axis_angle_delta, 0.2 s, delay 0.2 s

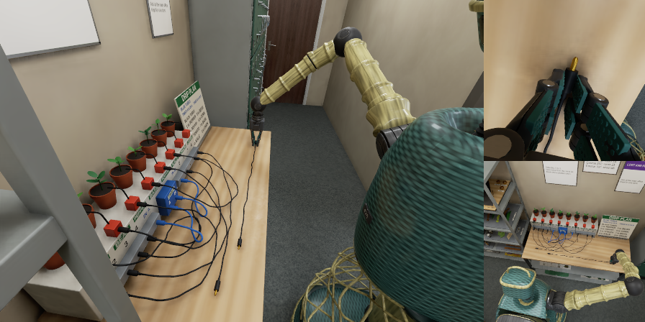R 589 -668 20, 0 0 -100, -100 -5 0, 13. Base. Camera 488 494 652, 13 -82 -55, -98 -17 3

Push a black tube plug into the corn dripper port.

position: 0.1 0.0 1.0; rotation: -0.70 -0.70 0.12 0.1; gripper: 0.0
base: 0.0 0.0 0.0
